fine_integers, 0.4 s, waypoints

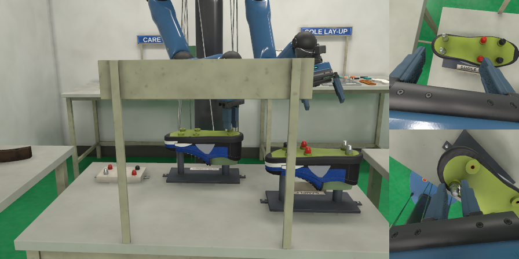R 493 122 971, 0 0 -100, 78 -63 0, 25. L 639 408 1085, 61 21 -77, 6 -97 -21, 94. Base. Camera 1803 151 1304, -96 -12 -26, -12 99 -2
49322,12182,97078,28278,13584,9,2528,63948,40795,108502,-27582,125,-9491,9400,0,0,0

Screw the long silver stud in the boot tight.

49343,12206,97106,24122,20056,14,2528,63937,40809,108509,-27583,125,-9493,9400,-15,7,1
